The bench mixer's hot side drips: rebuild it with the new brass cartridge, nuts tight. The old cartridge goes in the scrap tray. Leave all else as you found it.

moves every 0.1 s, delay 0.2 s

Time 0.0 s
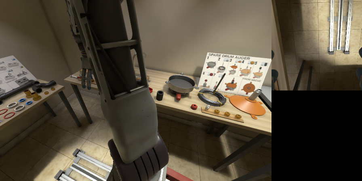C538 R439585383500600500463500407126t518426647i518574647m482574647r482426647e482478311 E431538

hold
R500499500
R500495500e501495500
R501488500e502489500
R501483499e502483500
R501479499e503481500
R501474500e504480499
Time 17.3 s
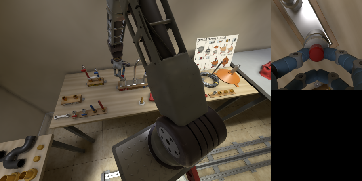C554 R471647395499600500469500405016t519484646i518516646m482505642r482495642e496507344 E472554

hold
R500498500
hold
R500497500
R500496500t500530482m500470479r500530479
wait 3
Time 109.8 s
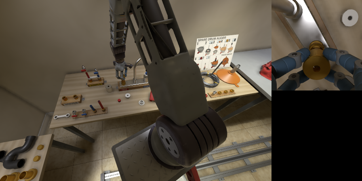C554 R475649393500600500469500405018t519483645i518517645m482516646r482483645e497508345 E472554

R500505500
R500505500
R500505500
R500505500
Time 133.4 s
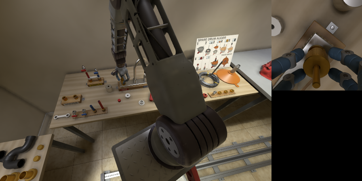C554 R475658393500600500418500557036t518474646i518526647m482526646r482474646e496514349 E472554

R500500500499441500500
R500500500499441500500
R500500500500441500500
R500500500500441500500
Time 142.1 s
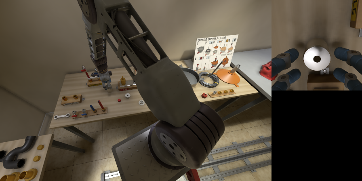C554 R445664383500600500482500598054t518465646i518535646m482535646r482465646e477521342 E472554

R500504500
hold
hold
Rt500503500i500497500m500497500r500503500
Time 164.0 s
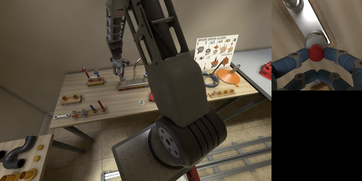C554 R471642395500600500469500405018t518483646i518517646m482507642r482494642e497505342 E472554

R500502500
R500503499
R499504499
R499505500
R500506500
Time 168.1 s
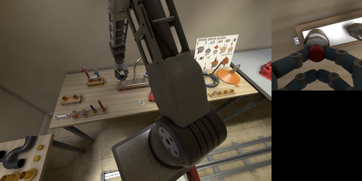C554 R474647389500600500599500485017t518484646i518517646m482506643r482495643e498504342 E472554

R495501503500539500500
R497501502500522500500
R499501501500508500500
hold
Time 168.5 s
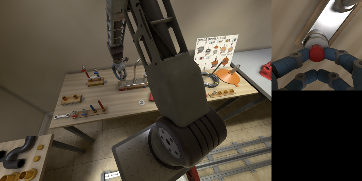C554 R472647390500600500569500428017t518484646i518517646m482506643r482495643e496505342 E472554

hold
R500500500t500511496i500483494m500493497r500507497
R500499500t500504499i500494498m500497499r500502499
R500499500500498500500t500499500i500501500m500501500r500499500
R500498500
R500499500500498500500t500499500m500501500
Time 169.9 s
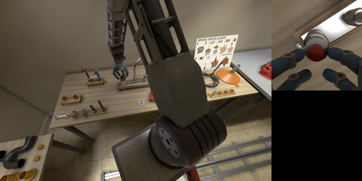C554 R474646389500600500597500474035t518474646i518525646m482519645r482482645e497504342 E472554

R509500503500441500500
R507499505500440500500r500499500
R506500507500440500500
R504500508500441500500
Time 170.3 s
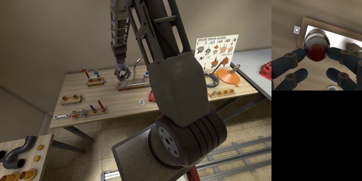C554 R478646389500600500583500556032t518476647i518524647m482523647r482477647e499504342 E472554

R503500510500441500500
R500500510500441500500
R498500509499441500500
R497500508499441500500
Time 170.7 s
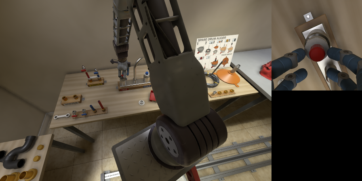C554 R480646393500600500511500599032t518476647i518524647m482523647r482476647e501504344 E472554

R495501508500441500500
R493500506500441500500
R492500505500440500500
R492500503500440500500
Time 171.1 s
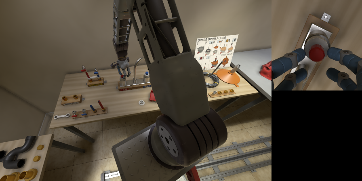C554 R478646396500600500432500573032t518476647i518524647m482523647r482476647e500506345 E472554

R491500502500441500500
R490500499500441500500
R491500497500441500500
R492500495500441500500
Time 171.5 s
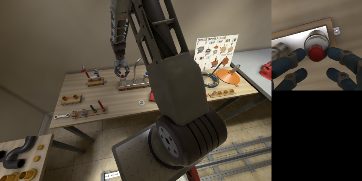C554 R475646398500600500400500496032t518476647i518524647m482523647r482476647e498508346 E472554

R494500494500442500500
R496500493499450500500
R497500495499462500500
R498500497500478500500
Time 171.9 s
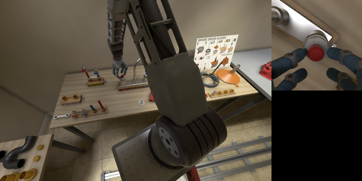C554 R472646396500600500438500422032t518476647i518524647m482523647r482476647e496507344 E472554

hold
hold
hold
Rt500504500i500496500m500496500r500504500
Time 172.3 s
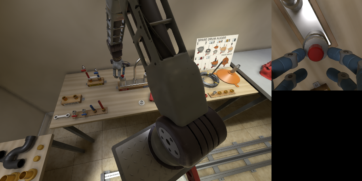C554 R471646394500600500470500405032t518476647i518524647m482523647r482476647e496507344 E472554

R500500501500501500500t500508500i500493500m500493500r500508500
Rt500510500i500490500m500489500r500511500
R501500501500501500500t500506500i500494500m500494500r500506500
R501500500500502500500t501500500i500499500m500494500r500506500
R500500500500504500500t501506497i500491496m500494497r500506497
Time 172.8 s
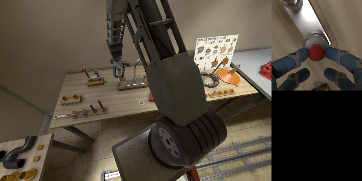C554 R471646395500600500469500405021t518482647i518519647m482518647r482482647e496507344 E472554

R501500501500513500500t500512495i500482493m500487494r500514494
R502500504500525500500t500518492i500477489m500482490r500519490
R504500506500540500500t500517493i500478491m500486493r500515493
R505500506500552500500t500517493i500477490m500488494
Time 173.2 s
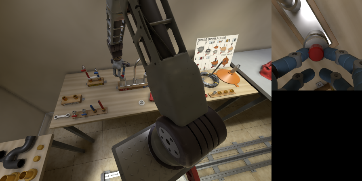C554 R471646395500600500461500408019t518483647i518517647m482509644r482491645e496507344 E472554

R507499505500558500500
R508499504500559500500
R509499502500559500500
R509499500500559500500
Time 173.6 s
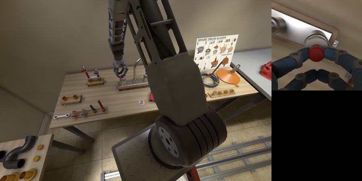C554 R473647397500600500411500454017t518484647i518517646m482506643r482495643e497508345 E472554

R509499498500560500500
R508499497500560500500
R507499495500559500500
R506499493500559499500
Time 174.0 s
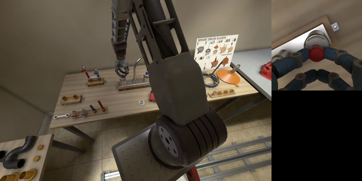C554 R477647397500600500407500538017t518484647i518517646m482506643r482495643e500507346 E472554

R504499492500559499500
R503500491500559500500
R501500491500560500500
R499499491500560500500
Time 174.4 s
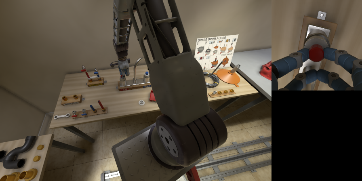C554 R480647395500600500468500595017t518483647i518517646m482506643r482495643e501506345 E472554

R497499491500559500500
R495500492500559500500
R493500494500559500500
R492499495501560500500
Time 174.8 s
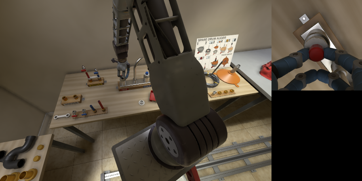C554 R479647391500600500551500586017t518484647i518517646m482506643r482495643e500504343 E472554

R491499497501560500500
R491500499500559500500
R491500501500559500500
R491499503500558500500
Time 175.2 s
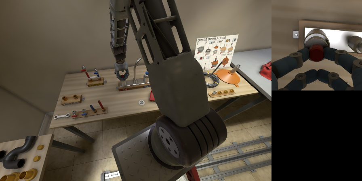C554 R476647389500600500599500517017t518484647i518517647m482506643r482495643e498504342 E472554

R493499504500550500500
R495500504500539500500
R498500502500522500500
R499499501500508500500
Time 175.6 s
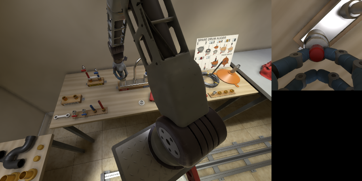C554 R472647390500600500576500435017t518484647i518517647m482506643r482495643e496505342 E472554

hold
hold
hold
hold
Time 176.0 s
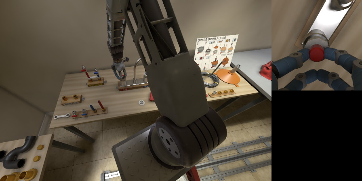C554 R472647390500600500567500426017t518484647i518517647m482506643r482495643e496505342 E472554

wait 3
Rt500508497i500488496m500494498r500506498
R500499500500499500500t499500500i500499500m500499500r500501500
Rt500499500i500501500m500501500r500499500
R500499500501499500500
R500499500501498500500t500499499i500500499m500501499r500499499
R501500499500496500500i500500499
R502500499500487500500t500495499i500504499m500505500r500495500
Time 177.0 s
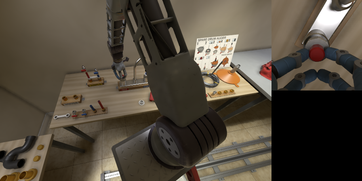C554 R472646390500600500568500427021t518482647i518519647m482507643r482493644e496505342 E472554

R503500498500476500500t501494500i500507499m500512502r500487502
R505500496500460500500i500506500m500513503r500486503
R508500496500448500500i500502501m500511503r500489503
R509500498500442500500i500499500m500507502r500493502
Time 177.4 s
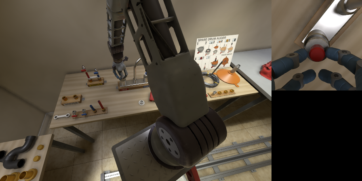C554 R473646390500600500585501447031t518477646i518524646m482514644r482486644e497504342 E472554

R509500500500441500500
R509500502500441500500
R509500504500441500500t500501500
R507500506500441500500
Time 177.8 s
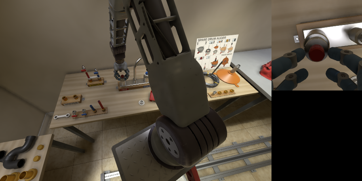C554 R476646389500600500599500517033t519476646i518524646m482523646r482477646e498504342 E472554

R506500507500440500500
R504500508500440500500
R503500509500441500500
R500500509500441500500
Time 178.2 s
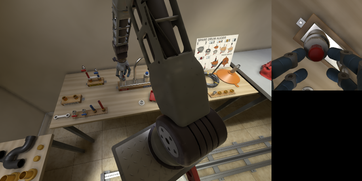C554 R479646391500600500552500586032t519476646i518524646m482523646r482477647e500504343 E472554

R499500509500441500500
R496500508500441500500
R495500508500441500500
R493500506500440500500
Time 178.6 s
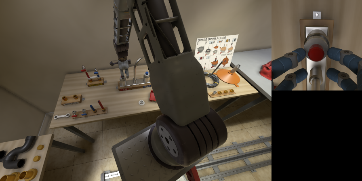C554 R480646395500600500469500595032t519476646i518524646m482523646r482477647e501505345 E472554

R492500505500440500500
R491500503500441500500
R491500502500441500500
R491500499500441500500
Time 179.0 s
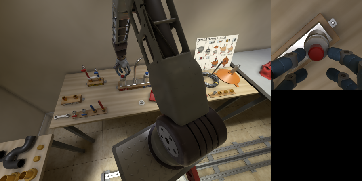C554 R477646397500600500407500538032t519476646i518524646m482523646r482477647e500507346 E472554

R491500497500441500500
R492500495500441500500
R494500494500442500500
R496500493500450500500
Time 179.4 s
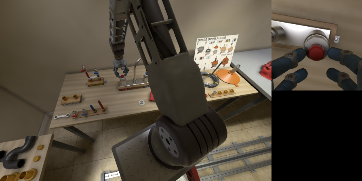C554 R473646397500600500416500445032t519476646i518524646m482523646r482477647e497508345 E472554

R497500494500462500500
R498500497500478500500
hold
hold
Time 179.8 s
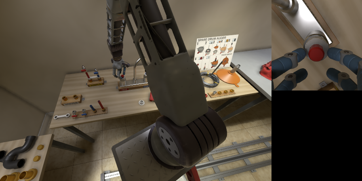C554 R471646395500600500463500407032t519476646i518524646m482523646r482477647e496507344 E472554

hold
Rt500503500i500497500m500497500r500503500
R500500500500501500500t500506500i500494500m500494500r500507500
Rt500509500i500491500m500490500r500510500
R500500500500501500500t500502500i500495500m500496500r500501500
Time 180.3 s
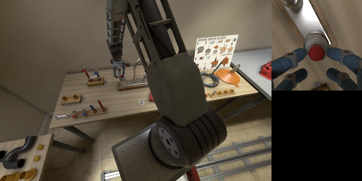C554 R471646395500600500469500405031t519477646i518524646m482523646r482477647e496507344 E472554

R501500500500502500500t500503499i500495498m500495498r500505498
R501500500500504500500t500509496i500488495m500490495r500511495
R501500502500513500500t500515493i500481491m500482491r500519491
R502500504500525500500t500514494m500485493r500516493
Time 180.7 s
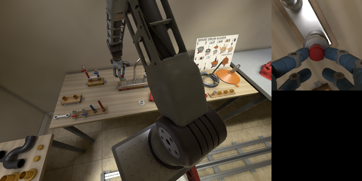C554 R471646395500600500468500405021t519481647i518519647m482516646r482483646e496507344 E472554

R503500505500540500500t500515494i500480492m500490496r500511495
R505499506500552500500t500514495r500509497
R507500506500558500500
R508500504500559500500
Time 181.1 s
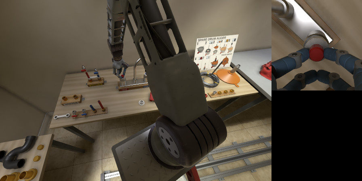C554 R472646396500600500437500422018t518483646i518517645m482506641r482494641e496508345 E472554

R509500502500559500500
R509500500500559500500
R509500498500559500500
R508500497500560500500
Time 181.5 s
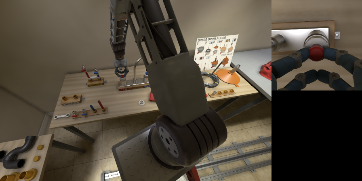C554 R475646398500600500400500495018t518483646i518517646m482506642r482495642e499508346 E472554

R507500495500560500500
R506500493500559500500
R505500492500559500500
R503500491500559500500
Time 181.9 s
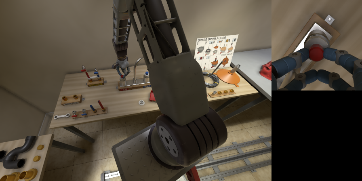C554 R479647396500600500440500580018t518483646i518517646m482506642r482495642e501506345 E472554

R500500491500559500500
R498500491500560500500
R497500491500560500500
R495500492500559500500
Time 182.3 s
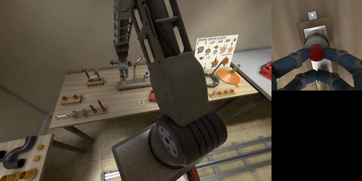C554 R480647393500600500510500599018t518483646i518517646m482506642r482495642e501505344 E472554

R493500494500559499500
R492500495500559499500
R491500497500559500500
R491500499500560500500
